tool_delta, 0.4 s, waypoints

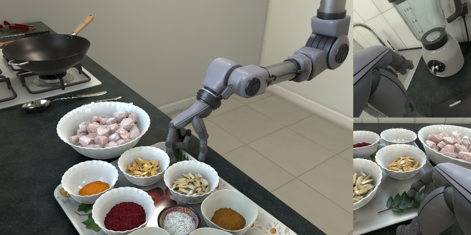R 33 490 657, 6 87 -48, -100 4 -5, 34, tips 15 13 125, 23 80 125, 5 43 75, -11 40 66, -27 38 60. L 302 255 48, -12 99 -7, 23 10 97, 96, tips 15 12 123, 26 -105 124, 5 -106 125, -16 -106 122, -40 -102 103. Camera 508, 1 50 87, 100 -2 0

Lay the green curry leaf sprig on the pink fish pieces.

R492488496500500500484t500511499i499488499m500500497r500500497l500500497 L500500500
